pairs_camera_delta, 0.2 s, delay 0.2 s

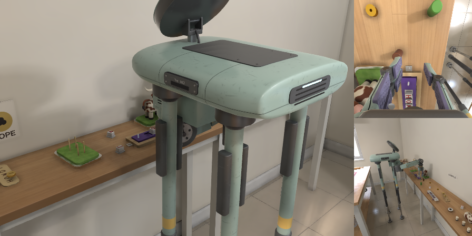R 85 -79 1654, -1 92 38, 65 29 -70, 45. Base. Camera 1554, 0 -92 -40

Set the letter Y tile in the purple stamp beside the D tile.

position x=+0 y=+0 z=+0 rotation rx=-0.1 ry=+0.0 rz=+0.0 | base forward=-1 left=-11 turn_left=+0.0
